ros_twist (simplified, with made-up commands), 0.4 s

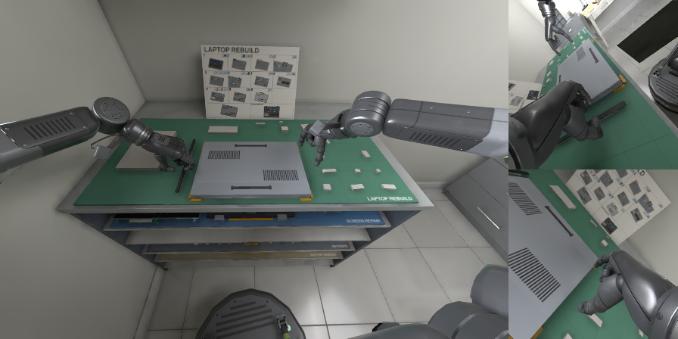R 506 -285 80, 1 1 -100, 99 13 1, 57, tips 15 -3 124, 15 96 125, 6 43 74, -10 40 66, -21 39 60. L 530 130 41, -1 -8 -100, 16 98 -8, 15, tips 17 -26 107, 17 -68 108, 6 -44 74, -10 -40 66, -21 -39 59. Base. Head -11 41. Camera 135 -18 456, 65 -15 -75, -20 -98 2

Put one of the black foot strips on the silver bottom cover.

right_twist: {linear: {x: -0.008, y: -0.029, z: 0.001}, angular: {x: -0.01, y: 0.01, z: 0.22}}
right_gripper: {position: 0.057}
right_thumb: {thumb_x: 0.000, thumb_y: 0.000, thumb_z: 0.000}
right_index: {index_x: 0.000, index_y: 0.000, index_z: 0.000}
right_middle: {middle_x: 0.000, middle_y: 0.000, middle_z: 0.000}
right_ring: {ring_x: 0.000, ring_y: 0.000, ring_z: 0.000}
right_little: {little_x: 0.000, little_y: 0.000, little_z: 0.000}
left_twist: {linear: {x: 0.000, y: 0.001, z: -0.002}, angular: {x: 0.01, y: 0.00, z: -0.01}}
left_gripper: {position: 0.008}
left_thumb: {thumb_x: 0.000, thumb_y: -0.005, thumb_z: -0.004}
left_index: {index_x: 0.003, index_y: 0.018, index_z: -0.009}
left_middle: {middle_x: 0.000, middle_y: 0.000, middle_z: 0.000}
left_ring: {ring_x: 0.000, ring_y: -0.001, ring_z: -0.003}
left_little: {little_x: 0.000, little_y: 0.000, little_z: 0.000}
cmd_vel: {linear: {x: 0.000, y: 0.000}, angular: {z: 0.000}}
head: {pan: 0.00, tilt: 0.00}
